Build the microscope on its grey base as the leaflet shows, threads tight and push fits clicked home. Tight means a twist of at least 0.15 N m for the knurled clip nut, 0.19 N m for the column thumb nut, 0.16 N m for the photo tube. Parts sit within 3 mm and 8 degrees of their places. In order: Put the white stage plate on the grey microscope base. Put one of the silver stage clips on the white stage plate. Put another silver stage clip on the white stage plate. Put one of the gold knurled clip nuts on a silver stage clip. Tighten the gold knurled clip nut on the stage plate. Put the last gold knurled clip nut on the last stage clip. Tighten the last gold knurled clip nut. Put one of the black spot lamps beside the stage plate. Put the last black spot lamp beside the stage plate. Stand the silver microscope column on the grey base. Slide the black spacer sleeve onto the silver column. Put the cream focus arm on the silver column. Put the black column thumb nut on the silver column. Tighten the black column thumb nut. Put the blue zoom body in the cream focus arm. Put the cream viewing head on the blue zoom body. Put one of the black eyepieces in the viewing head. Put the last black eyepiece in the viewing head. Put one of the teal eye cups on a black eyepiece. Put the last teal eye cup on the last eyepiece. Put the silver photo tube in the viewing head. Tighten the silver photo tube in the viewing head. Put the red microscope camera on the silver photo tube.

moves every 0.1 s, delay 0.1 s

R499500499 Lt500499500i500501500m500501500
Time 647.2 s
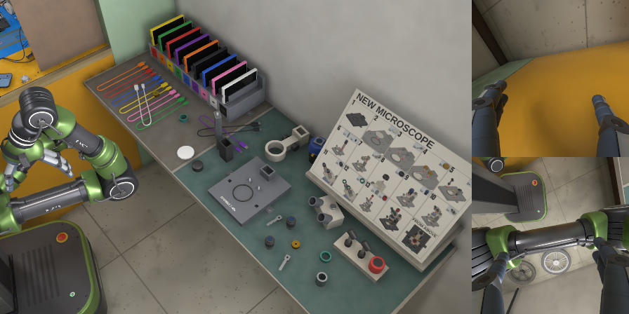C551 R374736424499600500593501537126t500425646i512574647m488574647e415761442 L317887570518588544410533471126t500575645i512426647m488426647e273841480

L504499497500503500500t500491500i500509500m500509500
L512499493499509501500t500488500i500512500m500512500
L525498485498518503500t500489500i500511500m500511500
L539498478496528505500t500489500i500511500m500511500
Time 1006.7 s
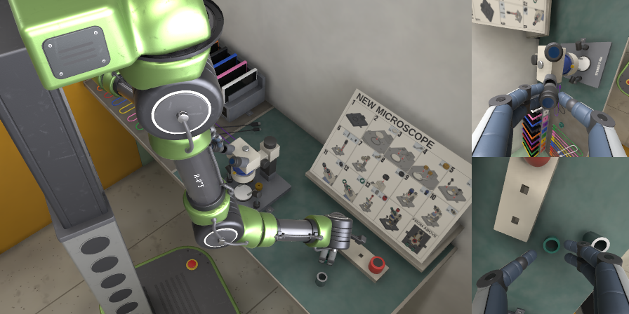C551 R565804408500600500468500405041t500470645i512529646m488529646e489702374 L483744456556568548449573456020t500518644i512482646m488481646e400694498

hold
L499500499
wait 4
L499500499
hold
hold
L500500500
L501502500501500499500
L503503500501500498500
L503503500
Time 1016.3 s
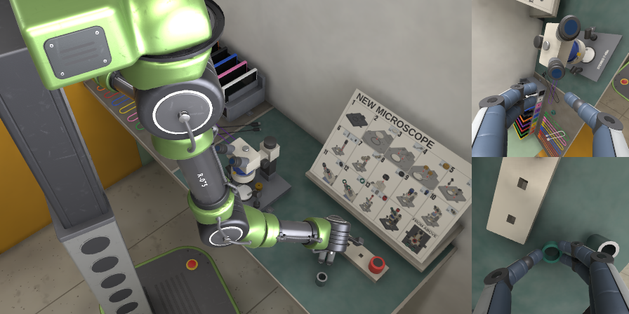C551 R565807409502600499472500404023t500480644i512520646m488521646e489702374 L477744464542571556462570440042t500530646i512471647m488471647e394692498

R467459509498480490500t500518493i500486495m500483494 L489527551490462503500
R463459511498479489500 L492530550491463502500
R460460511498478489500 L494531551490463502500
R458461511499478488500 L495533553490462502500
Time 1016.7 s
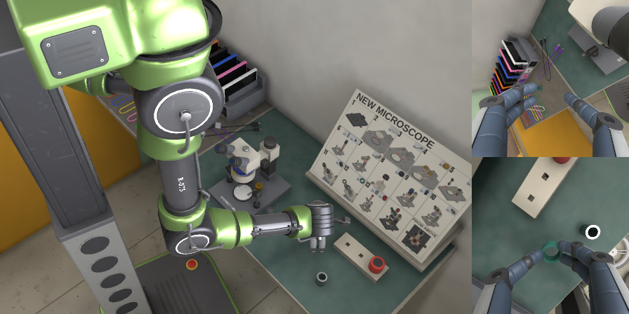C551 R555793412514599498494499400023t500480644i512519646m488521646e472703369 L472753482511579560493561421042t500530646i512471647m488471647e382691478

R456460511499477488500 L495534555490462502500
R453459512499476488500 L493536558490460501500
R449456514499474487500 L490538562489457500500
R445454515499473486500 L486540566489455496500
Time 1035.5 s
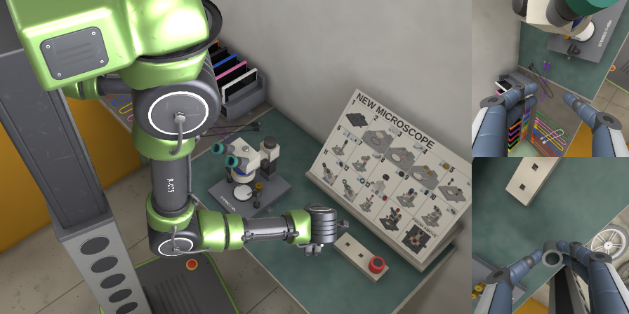C551 R549784405504600502497502400020t500482644i512518646m488520646e467702369 L472757483536584541446554436038t500528646i512473646m488473647e376688469

R471457543501475499500 L506543549490500512500
R469454546501473499500 L506546553489500512500
R467452549500472499500 L505548555488500511500
R467452550500472499500 L504548556487500510500
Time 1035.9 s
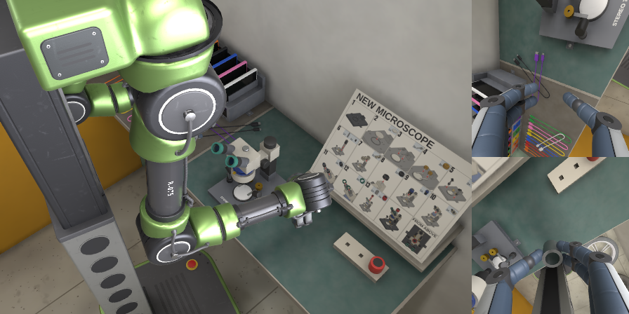C551 R540769420505600504526502404020t500482644i512518646m488520646e464702365 L474772500524592530439538431038t500528646i512473646m488473647e396696453

R466452551500472499500 L503543551488500509500
R465452551500472499500 L502535542490500507500
R464454552499471500500 L500525530493500505500
R462457554498470500500 L500516519496500503500
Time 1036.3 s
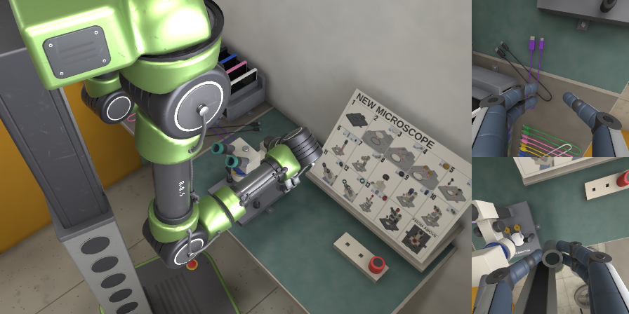C551 R528753437505600504557501418020t500482644i512518646m488520646e469702364 L475787516515598517436522427038t500528646i512473646m488473647e418702461

R459466555498469501500 L499509510498500502500
R456478555497468501500 L499504504
R457492549496469501500t500514495i500492497m500485494
R463504538496473501500
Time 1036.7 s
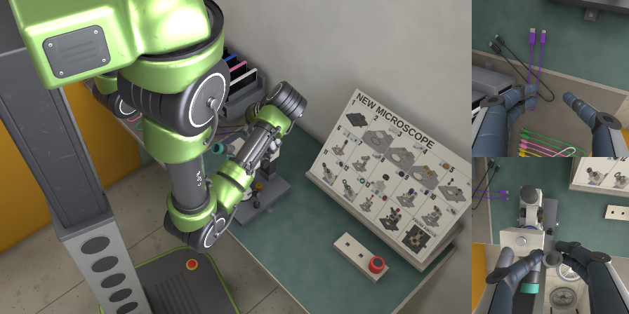C551 R513742458504600502585497447019t500482644i512516645m488521647e480703375 L475790520512598514435518426038t500528646i512473646m488473647e424703466

R473509525497479501500
R483510514498486501500
R491506506499491501500
R496503502t500509497i500497499m500488496
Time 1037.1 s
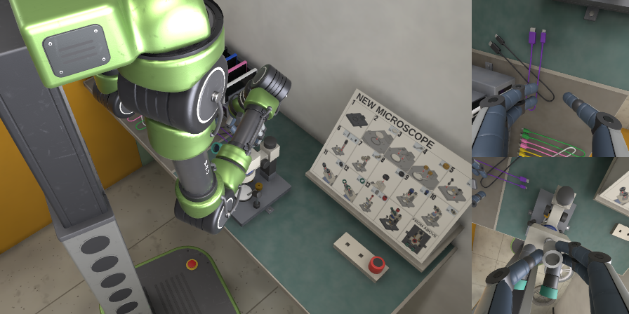C551 R505745464504600499593496465019t500482644i512516645m488521646e483702381 L475790520512598514435518426038t500528646i512473646m488473647e424703466

hold
hold
Rt500509497i500496499
hold
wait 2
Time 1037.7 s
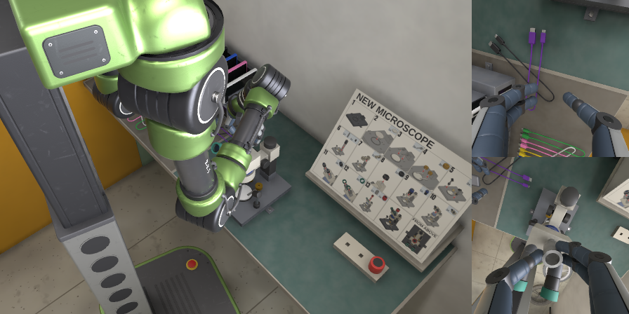C551 R505746465503600499594497467020t500482644i512516646m488521646e483702382 L475790520512598514435518426038t500528646i512473646m488473647e424703466

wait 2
R500501499
R500503500499500499500
R500505501
R500505501499500499500
R500505500
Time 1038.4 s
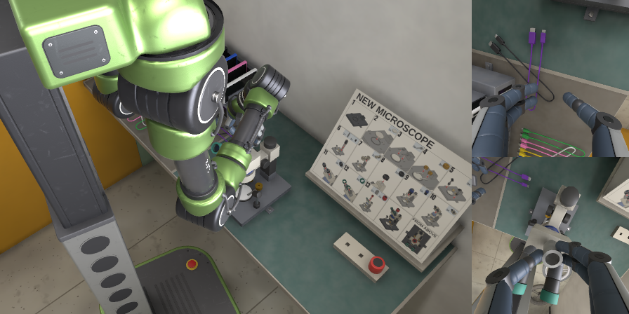C551 R505747465504600498594496467020t500482644i512516646m488521646e483702383 L475790520512598514435518426038t500528646i512473646m488473647e424703466

R500505500
R500504499
R500503499
Rt500510497i500495499m500486495
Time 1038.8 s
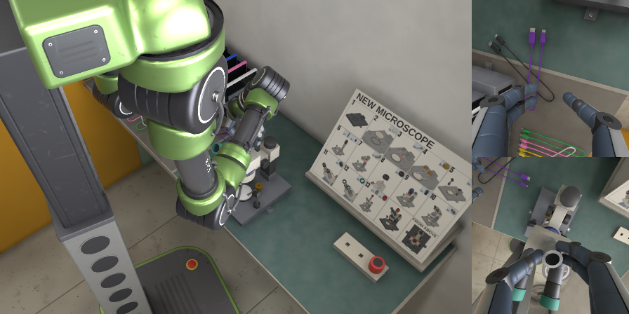C551 R505749465504600498594496467020t500482644i512516646m488521646e483702383 L475790520512598514435518426038t500528646i512473646m488473647e424703466

Rt500512496i500494499m500485495
Rt500514495i500493498m500484494
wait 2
R500501499500525500500t500513495i500494498
R500501499501549500500t500512496i500495499m500485495
R500501499501568500500
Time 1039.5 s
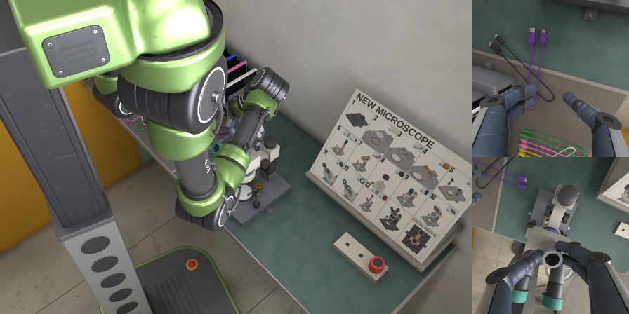C551 R505749466504600497589495454019t500482644i512516646m488521646e483702382 L475790520512598514435518426038t500528646i512473646m488473647e424703466

R500501499502573500500t500511496i500496499m500486495
R500501499502574501500
R499501499503571500500t500510497i500496499
R499501500503551500500
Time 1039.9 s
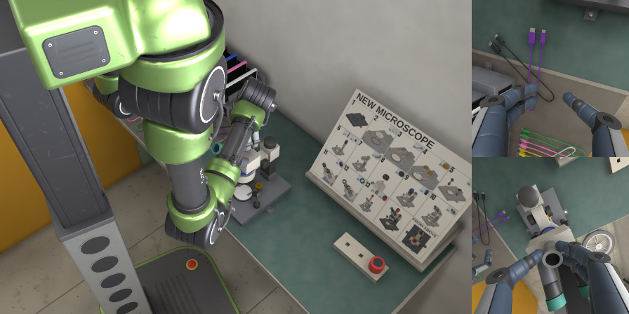C551 R506749465501600495525495403019t500482644i512516646m488521646e478703372 L475790520512598514435518426038t500528646i512473646m488473647e424703466

R498500500503528500500
R498501500502511500500
R498501500t500509497m500486495
hold
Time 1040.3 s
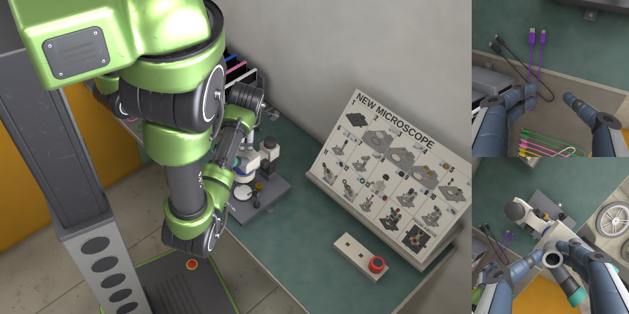C551 R506749465500600498491498400020t500482644i512516646m488521646e477703368 L475790520512598514435518426038t500528646i512473646m488473647e424703466

Ri500496499
R498500500501500500500t500505498i500498499m500492497
R497499500502498499500t500501500i500499500m500499500
R497498499503489498500t500499500i500501500m500501500
R497498499502470499500t500497500i500502500m500502500
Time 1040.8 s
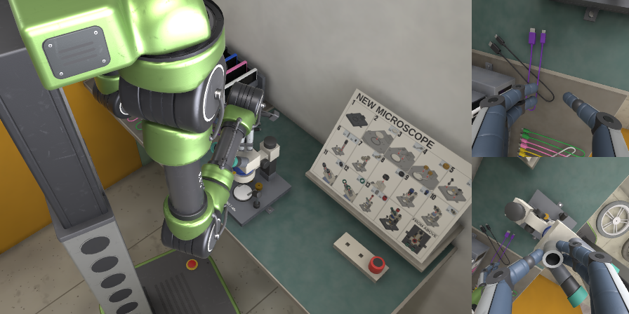C551 R506748465500600498491498400021t500482644i512517646m488522646e477703368 L475790520512598514435518426038t500528646i512473646m488473647e424703466

R497499499500452499500t500498500
R498499500499441500500
R498499500500436500500m500498500
R499499500500434500500
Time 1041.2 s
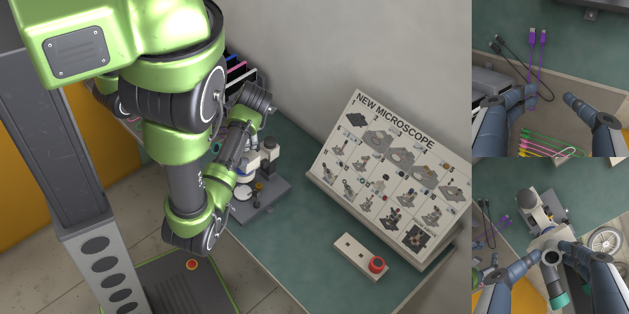C551 R505748465502600499536498407026t500479645i512520646m488524646e477703370 L475790520512598514435518426038t500528646i512473646m488473647e424703466

R499499500500434500500
R499499499499434500500
R499499499499444501500
R499499499499464501500
